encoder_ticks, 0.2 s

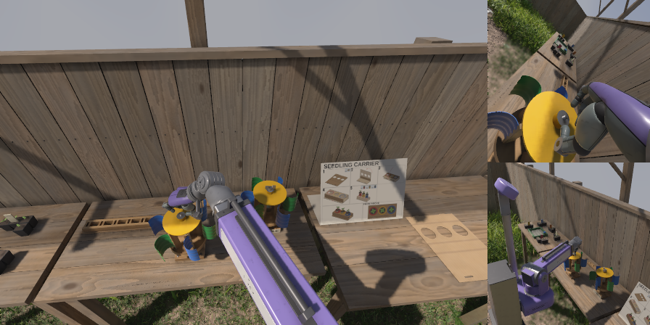R joints -22 96 9 32 -64 -58, 550 311 245, 15 7 -99, 30 95 12, 20, tips 17 21 105, 17 75 105, 6 36 86, -8 31 77, -18 32 69. Torso joints 704. Base. Camera 41 159 875, 77 -12 -63, -15 -99 0
1795,3137,9,2407,1325,1387,20,17,21,105,17,75,105,6,36,86,-8,31,77,-18,32,69,704,0,0,2048

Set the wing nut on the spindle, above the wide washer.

1795,3177,13,2397,1290,1410,20,17,21,105,17,75,105,6,36,86,-8,31,78,-18,32,70,704,0,0,2048
